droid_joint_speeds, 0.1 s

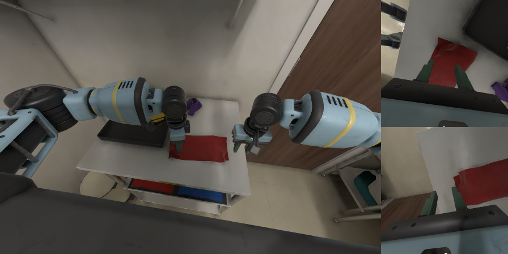R joints 110 38 -95 109 85 -83 70, 460 -151 78, -1 1 -100, -4 100 1, 36. L joints 107 30 -92 106 83 -87 1, 457 101 78, 0 1 -100, 97 25 0, 52. Torso joints 432. Base. Head 8 50. Camera 177 11 518, 64 9 -76, 15 -99 0

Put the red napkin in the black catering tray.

[0.03, 0.08, -0.01, 0.02, 0.02, 0.01, -0.06, 0.67, -0.03, -0.09, 0.05, -0.11, -0.01, -0.03, 0.62, 0.53, 0.000, 0.000, 0.000, 0.00, 0.00, 0.00]
